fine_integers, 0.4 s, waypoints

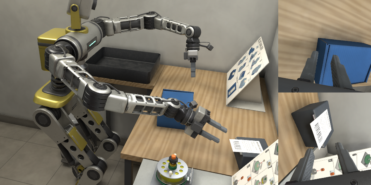R 718 -267 119, 92 -3 -39, 39 6 92, 42. L 579 151 162, 14 -33 -93, 1 -94 34, 26. Base. Camera 625 -1218 775, -20 86 -47, 97 24 3
71834,-26722,11888,14520,15074,9295,4197,57886,15051,16244,27926,432,1954,2605,0,0,0

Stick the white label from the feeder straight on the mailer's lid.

77130,-25854,8376,14060,15046,10157,4242,57883,15054,16242,27925,432,1957,2605,-4,6,2
